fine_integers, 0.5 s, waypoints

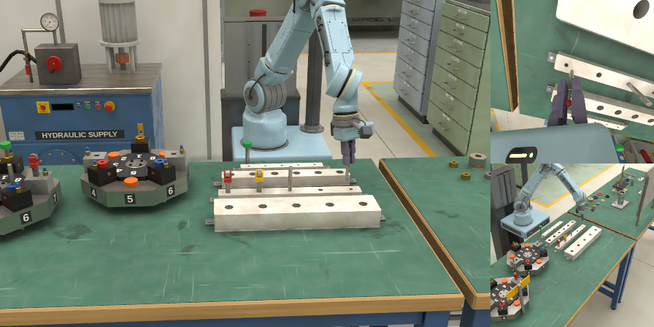R 549 170 112, 16 8 -98, 49 -87 1, 7. Base. Camera 1800 -152 655, -92 4 -40, 5 100 0
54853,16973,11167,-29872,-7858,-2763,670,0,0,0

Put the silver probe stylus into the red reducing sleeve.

54603,-329,17285,-30897,-3953,-2620,0,-1,-8,0
